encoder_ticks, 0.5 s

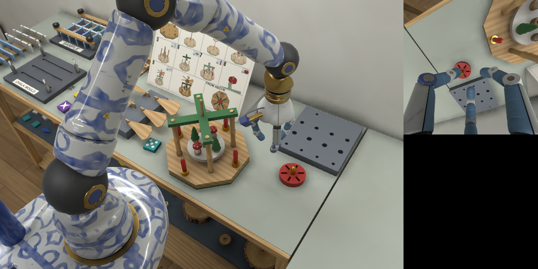R joints 1 38 -26 100 21 48 -73, 508 -160 164, -1 1 -100, 80 60 -1, 41, tips 0 -29 146, 25 14 146, -25 15 146. Torso joints 566. Base. Camera -89 -444 879, 52 46 -72, 60 -80 -8
2056,2482,1755,3181,2291,2596,1216,41,0,-29,146,25,14,146,-25,15,146,566,0,0,2048

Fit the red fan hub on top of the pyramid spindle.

2142,2649,1781,3036,2346,2574,1185,41,0,-28,146,25,14,146,-24,14,146,566,0,0,2048
